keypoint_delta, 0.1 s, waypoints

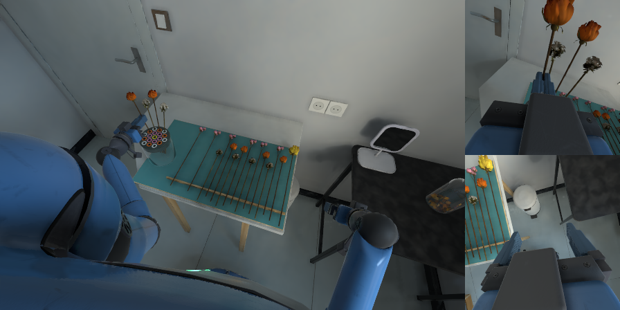R 364 654 242, 20 85 49, 93 0 -38, 94. L -381 612 634, 26 10 96, 96 -15 -24, 4. Base. Head 22 54. Camera 833, 0 81 59, 100 0 0

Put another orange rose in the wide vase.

R501500500498501498499501500 L500504500496502500505500498 B500500500 E501500
